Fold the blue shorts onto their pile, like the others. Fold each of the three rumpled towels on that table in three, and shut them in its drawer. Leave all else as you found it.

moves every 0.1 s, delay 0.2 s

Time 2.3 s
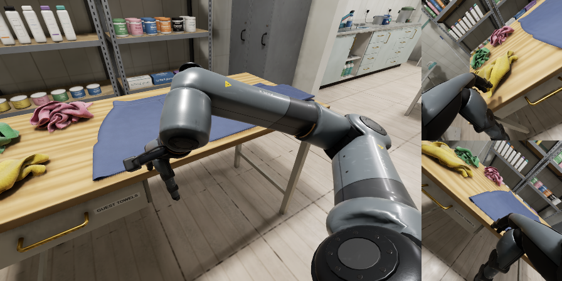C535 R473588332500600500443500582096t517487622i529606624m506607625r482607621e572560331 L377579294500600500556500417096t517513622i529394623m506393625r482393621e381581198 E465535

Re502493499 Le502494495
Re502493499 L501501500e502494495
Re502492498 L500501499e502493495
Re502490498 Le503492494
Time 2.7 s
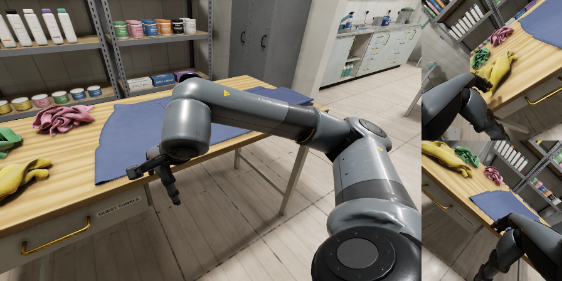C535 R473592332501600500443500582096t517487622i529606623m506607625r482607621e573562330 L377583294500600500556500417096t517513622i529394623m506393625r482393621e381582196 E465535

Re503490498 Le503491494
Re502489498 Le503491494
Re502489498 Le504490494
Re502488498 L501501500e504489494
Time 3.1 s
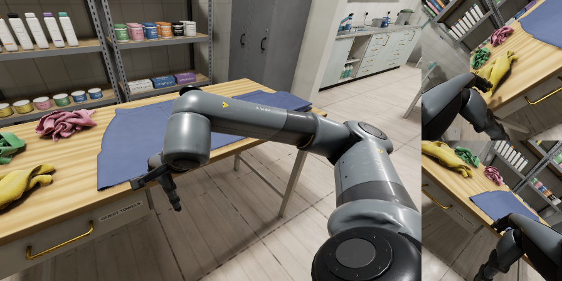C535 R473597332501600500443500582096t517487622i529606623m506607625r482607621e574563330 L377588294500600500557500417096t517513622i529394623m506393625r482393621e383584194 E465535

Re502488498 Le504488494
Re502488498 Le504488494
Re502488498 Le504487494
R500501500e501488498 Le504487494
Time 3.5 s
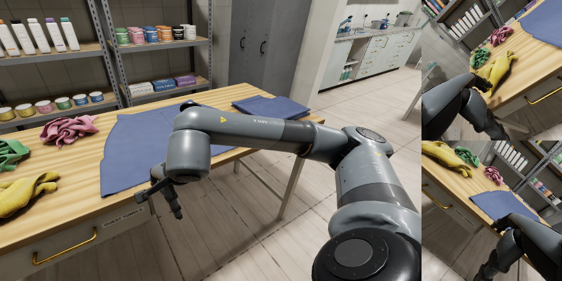C535 R473605332501600500443500582096t517487622i529606623m506607625r482607621e575565329 L377596294500600500557500418096t517513622i529394623m506393625r482393621e384587191 E465535

Re501488498 Le505487494
Re501487498 Le505486494
Re501487498 Le505486494
Re501488498 L500500499e505486494
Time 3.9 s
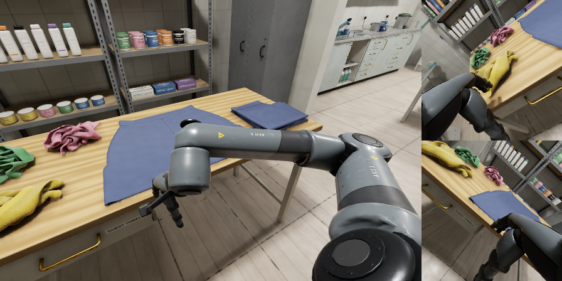C535 R473613332501600500443500582096t517487622i529606623m506607625r482607621e576568328 L377604294500600500557500418096t517513622i529394623m506393625r482393621e386589189 E465535

Re500488498 Le505486495
Re500488498 Le505486495
Re500488498 Le505486496
Re500488498 L501500500e505486496
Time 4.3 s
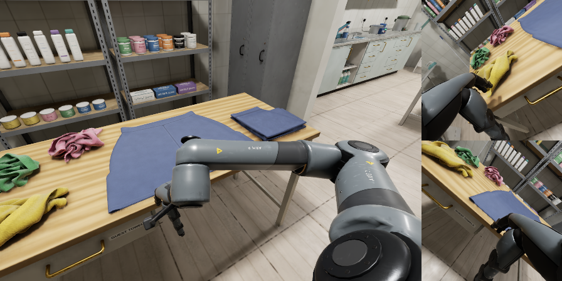C535 R473624332501600500443500582096t517487622i529606623m506607625r482607621e576573327 L377614294500600500557500418096t517513622i529394623m506393625r482393621e388594186 E465535

Re500489498 Le505486496
R500500500e500489497 Le505486496
Re499488497 L500500499e505485497
R500500500e499488497 Le505485497
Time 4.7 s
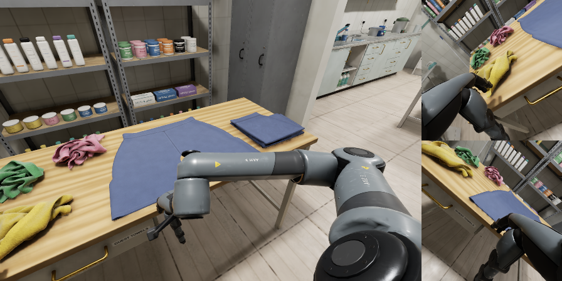C535 R473633332501600500443501582096t517487622i529606623m506607625r482607621e576577326 L378623294500600500557500418096t517513622i529394623m506393625r482393621e390596185 E465535

Re499488497 Le505486497
Re499489497 Le505486498
Re499489497 Le505486498
Re499489497 Le505486498
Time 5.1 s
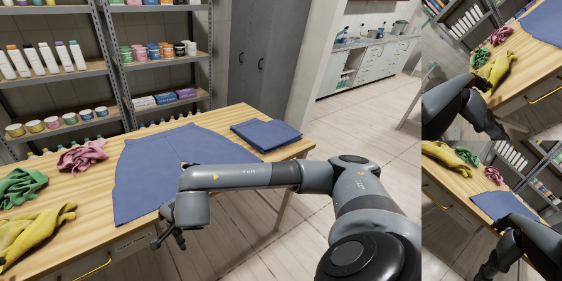C535 R473642332501600500443500582096t517487622i529606623m506607625r482607621e575581325 L377633294500600500557500418096t517513622i529394623m506393625r482393621e392599183 E465535

Re499489497 Le505486499
Re498489497 L500499499e505486499
Re498489497 Le505486499
Re498489496 Le505486500
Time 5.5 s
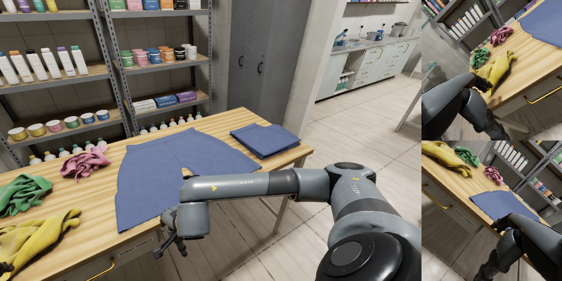C535 R473651332501600500443500582096t517487622i529606623m506607625r482607621e575585323 L377642294500600500557500418096t517513622i529394623m506393625r482393621e394602183 E465535

R500499500e498489496 Le505486500
Re498490496 Le505487500
Re498492497 L501500500e504489500
Re498493498 Le503491500
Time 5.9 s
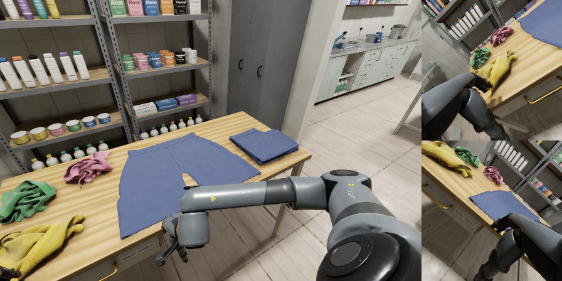C535 R473660332501600500443501582096t517487622i529606623m506607625r482607621e574589322 L377650294500600500557500418096t517513622i529394623m506393625r482393621e397604183 E465535

Re498493498 Le503492500
Re498494498 Le503493500
Re499495498 Le503494500
R500499499
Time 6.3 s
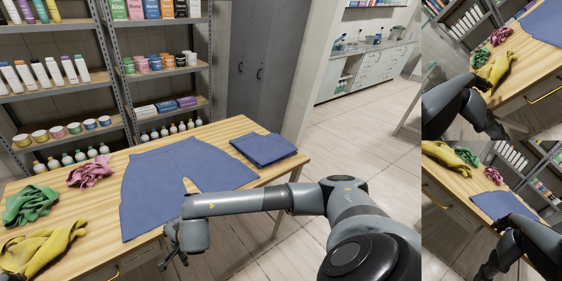C535 R473666332501600500443501582096t517487622i529606623m506607625r482607621e573592321 L377656294500600500557500418096t517513622i529394623m506393625r482393621e398606183 E465535

Re499496499 L500499500e501495500
Le501495500
hold
hold
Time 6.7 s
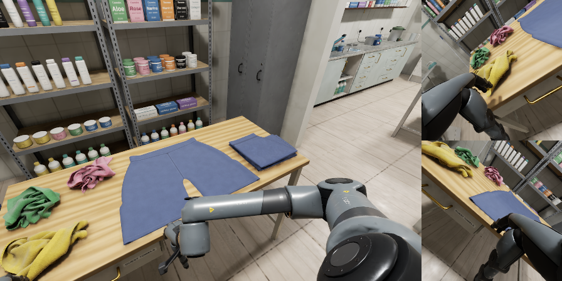C535 R473669332501600500443500582096t517487622i529606623m506607625r482607621e573593320 L377660294500600500557500418096t517513622i529394623m506393625r482393621e399607183 E465535

hold
hold
E507504
E529517
E561535
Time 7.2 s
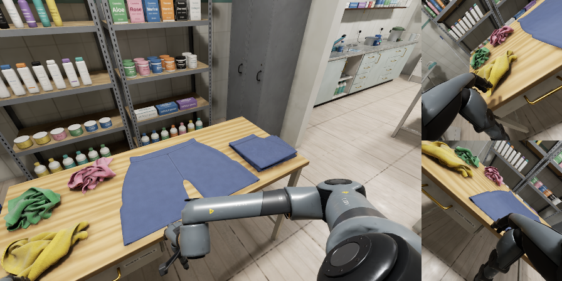C535 R473670332501600500443500582096t517487622i529606623m506607625r482607621e573594320 L377660294500600500557500418096t517513622i529394623m506393625r482393621e399608183 E465535

E591552
E607561
E603559
E580546
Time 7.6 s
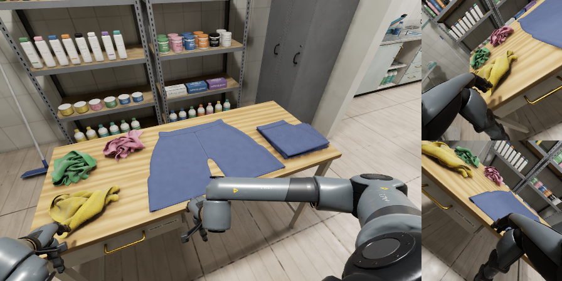C542 R496667336500600500461500592096t517487622i529606623m506607625r482607621e590591304 L394658319500600500539500408096t517513622i529394623m506393625r482393621e392605206 E477542

hold
hold
hold
hold
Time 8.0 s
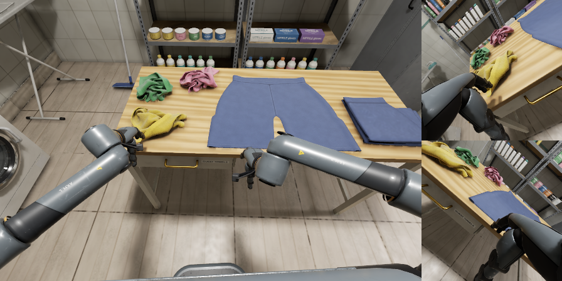C555 R536662333500600500498500600096t517487622i529606623m506607625r482607621e612586268 L435653354500600500502500400096t517513622i529394623m506393625r482393621e392600249 E499554

hold
hold
hold
R501495500m500499500 L500495499500503500500r500501500
R502490499t500502501i500498501m500498500r500498500 L499491498500506500500t500498501i500502501m500502500r500502500
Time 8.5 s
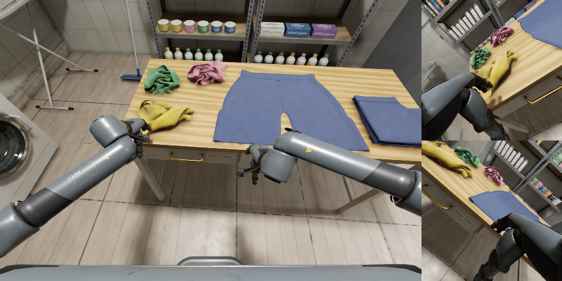C555 R539662332500600500500500600096t517487622i529606623m506607625r482607621e613586265 L438653356500600500499500400096t517513622i529394623m506393625r482393621e392600252 E500555

R503485498t500504501m500499500 L498485498500508500500t500496501m500501500
R504480497t500502501m500498500 L497481498500511500500t500498501m500502500r500502500
R505476498t500505502i500498501m500497500r500498500 L497477498500514500500t500495502i500502501m500503500r500502500
R505474498t500503501i500496501r500498500 L496476497500515500500t500497501i500504501r500503500
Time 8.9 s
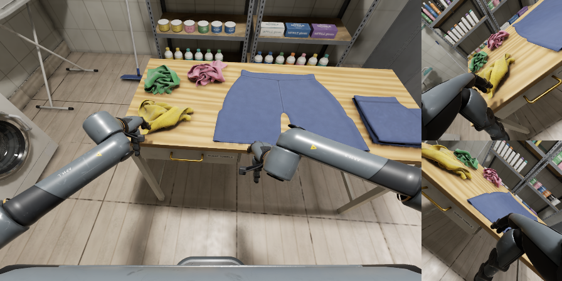C555 R539657331500600500500500600096t517489623i529604624m506606625r482605621e615584265 L438648355499600500490500401096t517511623i529396624m506394625r482395621e389597252 E500555

R505476497i500497501m500499500r500496500 L496477496500516499500i500503501m500501500r500503500
R505478497t500507501i500495501m500498500r500496500 L497480496499516499500t500493501i500504501m500501500r500504500
R505481498t500502500i500500499m500496500 L497484496500516500500t500498500i500500499m500504500
R506484499t500506501i500499500m500498500r500496500 L496487496500516500500t500494501i500502500r500504500
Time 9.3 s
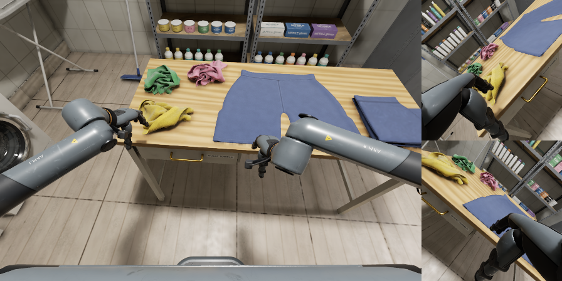C555 R542646330500600500500500600092t517493624i528599626m506603625r482602621e618577264 L436638353500600500467500406091t517507624i528401626m506397625r482398621e382587252 E500555

R506486498t500499499i500502499m500498500r500498500 L496490496500515500500t500501499i500498499m500502500r500502500
R505486498t500502499i500497499m500495500r500496500 L496491496500515500500t500498499i500503499m500505500r500504500
R505487499i500497499 L495491495499516500500i500503499
R505488498t500502500i500497500m500495500r500496500 L495491495499516500500t500498500i500504500m500505500r500504500
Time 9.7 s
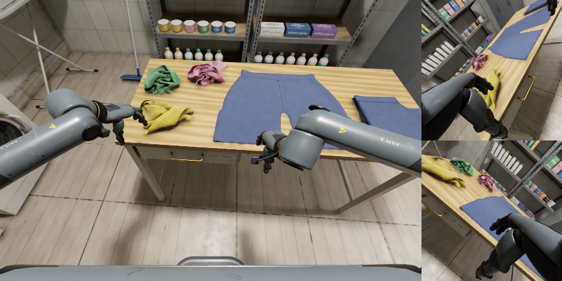C555 R544639330500600500500500600085t517498624i528598625m506600625r483598621e621571263 L435633352499600501445500416085t517502624i528402625m506400625r483402621e378577253 E500555

R505488498t500504500i500499500m500498500 L495492495500516500500t500497500m500501500
R506487499t500509501i500495501m500497500r500496500 L495493495500516500500t500491501i500504501m500502500r500504500
R506488499t500501500i500499500m500499500 L496493494500516500500t499499500i500501500m500501500
R505489499t500506500i500496500m500497500r500496500 L496493494500516500500t500494500i500503500m500503500r500504500
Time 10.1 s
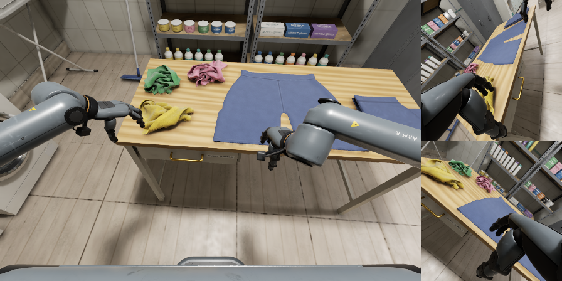C555 R546635329500600500500500600079t517500624i528595625m506595624r483594621e622566261 L433630350499600500428500430079t517501624i528405625m506405624r483406621e376570253 E500555

R505490499t499500499i500500499r500498500 L495494494499515500500t500500499i500499499r500502500
R505490499t500502500i500497500m500495500r500496500 L496494494499516500500t500498500i500503500m500505500r500503500
R506491499t500501500i500499500m500499500 L496495494500516500500i500504500m500505500
R506492498t500508500i500495500m500498500r500496500 L496495494500516500500t500494500i500503500m500501500r500504500
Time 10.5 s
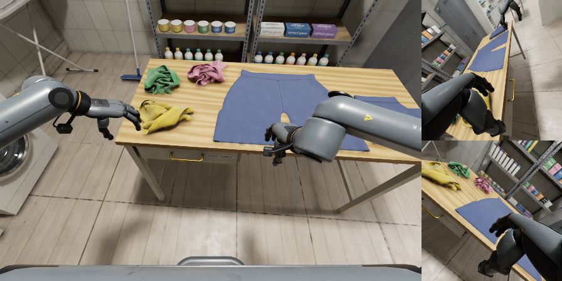C555 R548630329500600500500500600070t517506624i528591625m506592624r484590621e624561260 L431627347500600500414500450070t517495624i528408625m506407624r484410621e376568254 E500555

R506492498t500502500i500498500m500498500r500498500 L495495493500516500500t500485499i500506500m500502500
R505493499t500502500i500495500m500495500r500497500 L496496493499516500500t500497500i500503500m500505500r500504500
R505494500i500496500m500495500 L496497493499516500500t500501500i500504500m500505500
R505495500t500503500i500498500m500499500r500496500 L496497493500516500500t500501500i500501500m500501500r500504500
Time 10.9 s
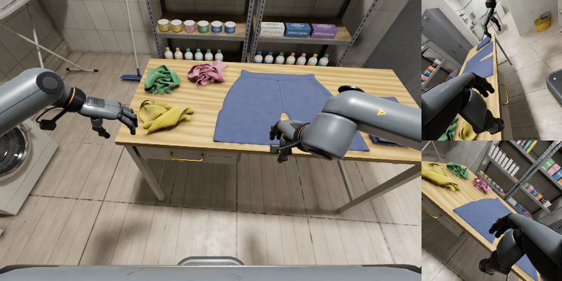C555 R551625328500600500500500600062t517510624i527588625m506589625r484587621e625557257 L429624344500600501403500476058t517486623i527413625m506411624r484414621e376568256 E500555

R506495499t500513499i500494500m500498500 L495497493500515500500t500493500i500504500m500499500
R506496499t500503500i500496500m500495500r500496500 L495498492500515501500t500498500i500504500m500505500r500503500
R505498499t500504500m500497500 L496499492500514501500t500498500i500502500m500503500r500502500
R504499500t500504500i500495500m500495500 L497499494499512500500t500494499i500505499m500505499r500502500
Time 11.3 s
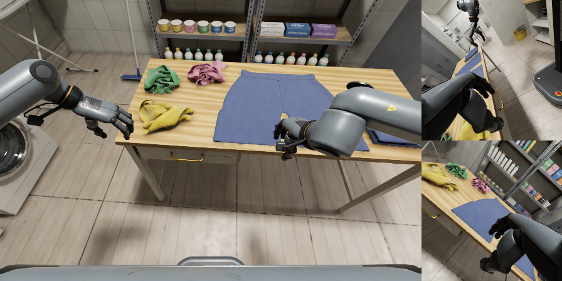C555 R554623328500600500500500600052t517515623i527583625m506586625r484583621e626553255 L427623340500600501400500499053t517485624i527417625m506414624r484417621e377569258 E500555

R503499500t500498500i500499500m500498500r500499500 L497500496499509500500t500501500i500502500m500503500
R502500500m500498500 L498500497500507500500t500499500i500502500m500501500
Lt500505500i500499500m500501500
Lt500503500
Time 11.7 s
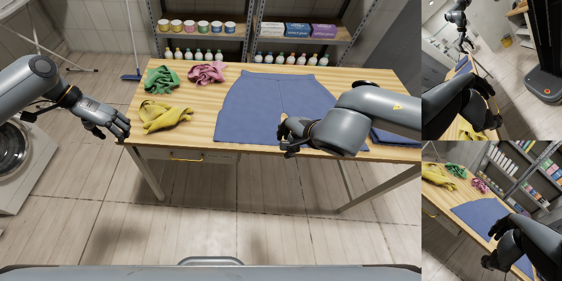C555 R555623328500600500500500600047t517517624i526579625m506581625r484581621e626550254 L425623338500600500401500516046t517483623i527421624m506419624r484419621e378570260 E500555

hold
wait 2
R499500499500501501500
R497500498499502503500
R494500496497503506500
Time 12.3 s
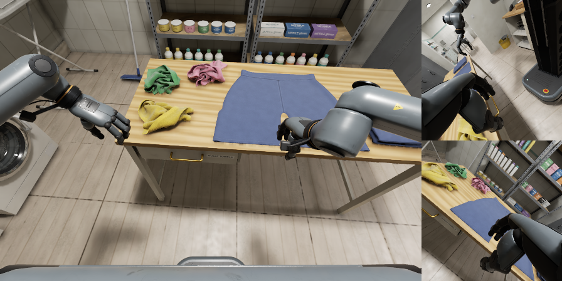C555 R555623328500600500500500600050t517514624i527580625m506580625r484581621e626550254 L425623338500600500402500518050t517486623i527420624m506420624r484420621e378570261 E500555

R491500493496504509500
R487500492494506512500
R484499490492508515500
R481497489491510518500
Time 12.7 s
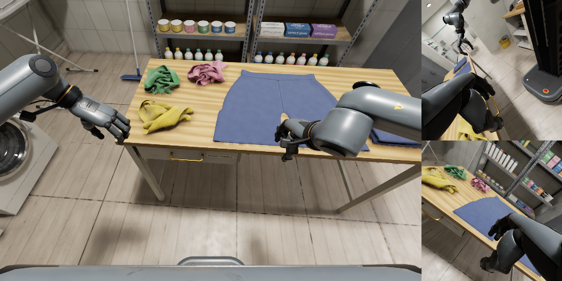C555 R552623326492600496505504600050t517514624i527580625m506580625r484580621e626550253 L425623338500600500402500518050t517486623i527420624m506420624r484420621e378570261 E500555

R478494489489512521500
R476490490487514524500
R476486492486516526500e501497497
R476482495484519527500e501497498
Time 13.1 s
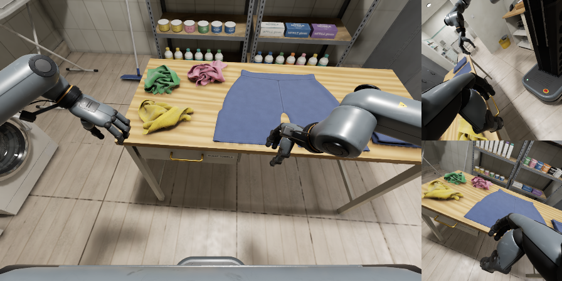C555 R543621321465592486516521596050t517514624i527580625m506580625r484580621e627551252 L425623338500600500402500518050t517486623i527420624m506420624r484420621e378570261 E500555

R476477499482522529500e501499497
R478473504481524531500e501500496
R483470510480526532500e501498495 Le500500501
R489467517478529533500e501499495 Le500502500
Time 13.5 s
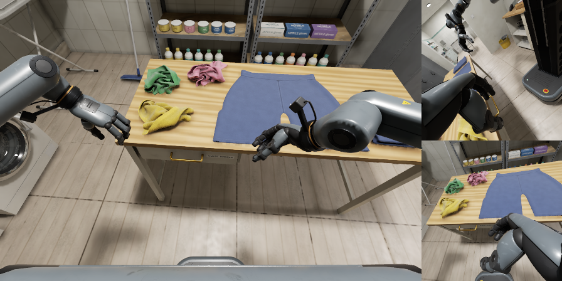C555 R531613318427566483528552581050t517514624i527580625m506580625r484580621e627551251 L425623338500600500402500518050t517486623i527420624m506420624r484420621e378570261 E500555

R496465524476531534500e501499495 Le500501500
R503466531475533535500e501499495 Le500500500
R513469537473535535500e501500495 Le500500500
R523473541472536536500e501500495 Le500500501
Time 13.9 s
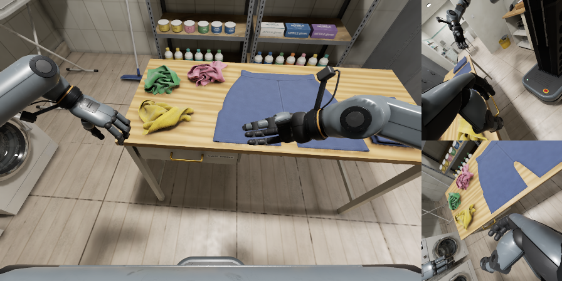C555 R525597327402520508521586546050t517514624i527580625m506580625r484580621e627550249 L425623338500600500402500518050t517486623i527420624m506420624r484420621e378570261 E500555

R532479543472537536500e501499494
R541486544471539536500e501500495 Le500500500
R547491542472540537500e501501494
R551495538474543538500
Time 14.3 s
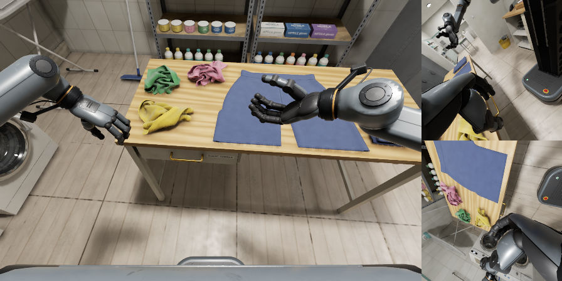C555 R535584346421484559483598504050t517514624i527580625m506580625r484580621e628550247 L425623338500600500402500518050t517486623i527420624m506420624r484420621e378570261 E500555

R550499530477545536500
R544504518480543533500
R538509506482540529500e501508495 Le500500500
R537516497480539529500e501511496
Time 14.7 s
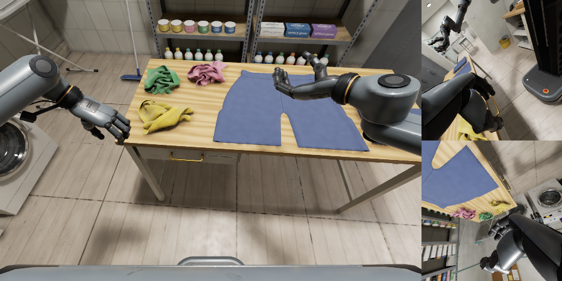C555 R556581362474485595437577494050t517514624i527580625m506580625r484580621e628550245 L425623338500600500402500518050t517486623i527420624m506420624r484420621e378570261 E500555

R535525491477539533500e500512498
R529531489476537536500
R519532489477532537500
R510531490478528537500
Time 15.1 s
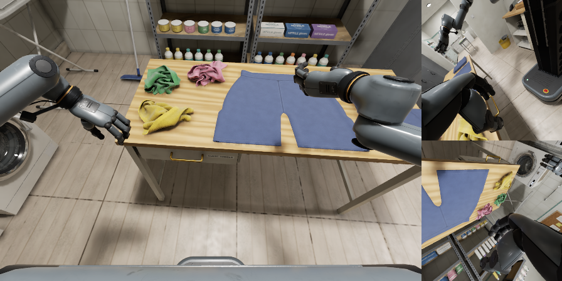C555 R578590364540525588412538529050t517514624i527580625m506580625r484580621e628554243 L425623338500600501402500518050t517486623i527420624m506420624r484420621e378570261 E500555

R504528490480526534500
R499524489481524531500e499508504
R496521489483522529500e499506503
R493517489484520526500e499507502
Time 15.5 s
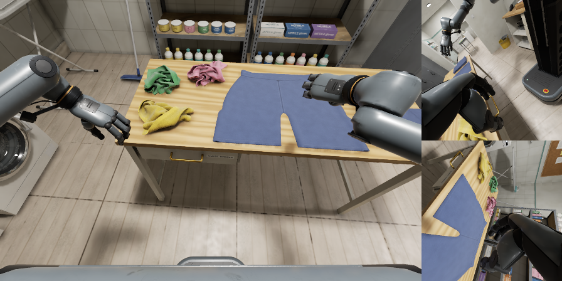C555 R584606358545573551421506560050t517514624i527580625m506580625r484580621e628558244 L425623338500600500402500518050t517486623i527420624m506420624r484420621e378570261 E500555

R491514490485517522500e499506503
R491511491487515519500
R492509492489512516500
R493506493490510513500
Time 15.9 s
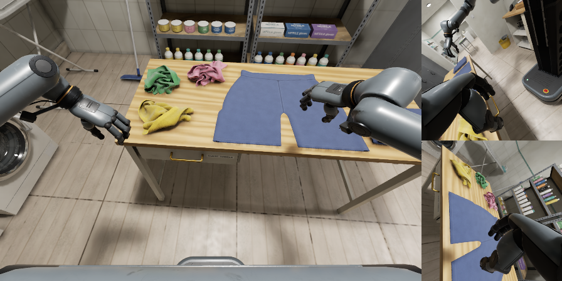C555 R580615352522596519443496582050t517514624i527580625m506580625r484580621e627561245 L425623338500600501402500518050t517486623i527420624m506420624r484420621e378570261 E500555

R493504494492508510500
R495503496495505506500
R498502498497502503500
hold
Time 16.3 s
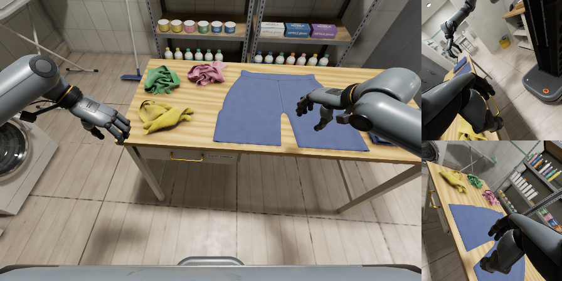C555 R576618348503600502458499591050t517514624i527580625m506580625r484580621e627563246 L425623338500600500402500518050t517486623i527420624m506420624r484420621e378570261 E500555

hold
R500499500
B500500495
B500500486
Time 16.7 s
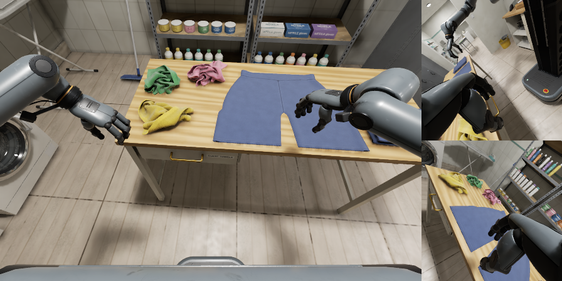C555 R575618347500600500459500591050t517514624i527580625m506580625r484580621e627564246 L425623338500600500402500518050t517486623i527420624m506420624r484420621e378570261 E500555

B500500475
B500500465
R502501499500501501500 B500500456
L502500500 B500500448
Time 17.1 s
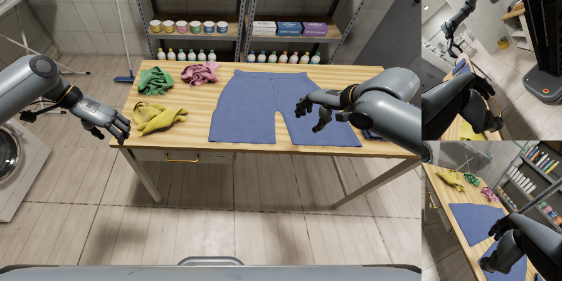C555 R575618347501600500459500591050t517514624i527580625m506580625r484580621e627564246 L426623338500600501402500518050t517486623i527420624m506420624r484420621e379570261 E500555

R501500499 B500500441
R501499500 B500500436
B500500430
B500500425
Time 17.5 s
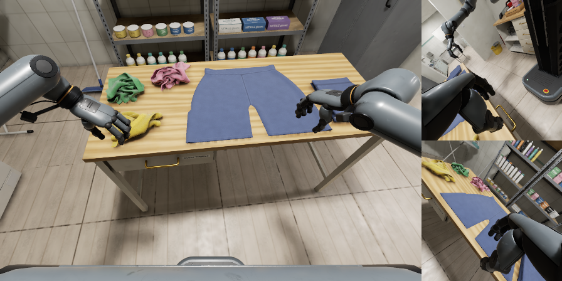C555 R576618347500600500460500592050t517514624i527580625m506580625r484580621e626564248 L426623338500600500402500518050t517486623i527420624m506420624r484420621e377570258 E500555

R501500499 L501499500 B500500421
L501499500500501500500 B500500419
B500500418
B500500419
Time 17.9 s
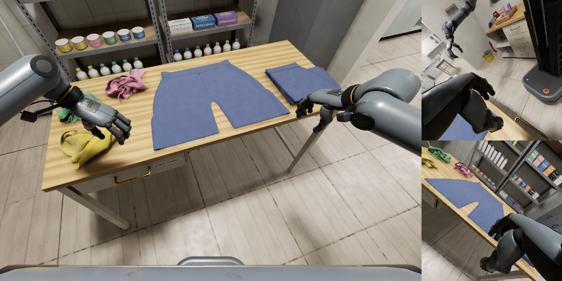C555 R576618347500600500460500592050t517514624i527580625m506580625r484580621e626563249 L426623338500600500402500518050t517486623i527420624m506420624r484420621e377570257 E500555

B500500421
B500500424
B500500428
B500500433
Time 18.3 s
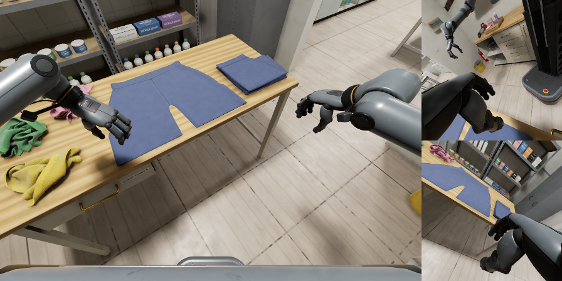C555 R576618347500600500460500592050t517514624i527580625m506580625r484580621e626563249 L426623338500600500402500519050t517486623i527420624m506420624r484420621e377570257 E500555

B500500439
R499500500 B500500446
B500500455
L499500499 B500500464
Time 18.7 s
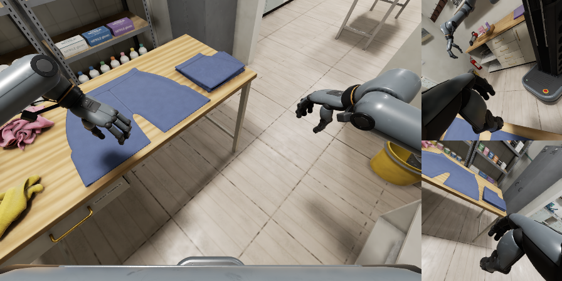C555 R576618347500600500460500592050t517514624i527580625m506580625r484580621e626563248 L426623338500600500402500519050t517486623i527420624m506420624r484420621e377570258 E500555

R499499500 L498500499500499500500 B500500473
B500500483
R498500501 B500500492
L499500500 B503500499
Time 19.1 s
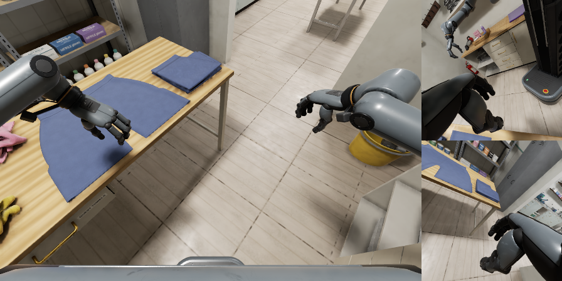C555 R576618347500600500460500592050t517514624i527580625m506580625r484580621e626564246 L425623338500600500402500518050t517486623i527420624m506420624r484420621e378570260 E500555

B508500501
B516500501
B523500501
B530500500
